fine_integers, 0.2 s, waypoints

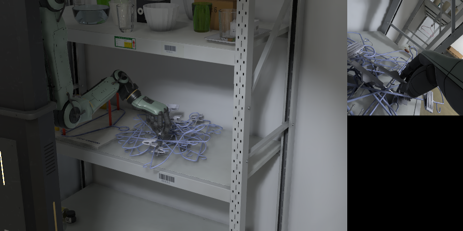R 504 -172 94, 7 -20 -98, 7 -98 20, 2, tips 20 44 148, 31 65 150, 8 66 149, -14 52 67. Base. Camera -1274 -1101 901, 84 41 -35, 44 -90 -1
50424,-17170,9380,29395,1074,864,240,1952,4380,14820,3062,6504,15041,810,6555,14949,-1357,5210,6739,0,0,0

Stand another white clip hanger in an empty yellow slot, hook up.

50436,-17195,9430,29397,931,951,0,2095,6591,14016,2790,5288,14521,722,5560,14486,-1356,5218,6742,9,1,10
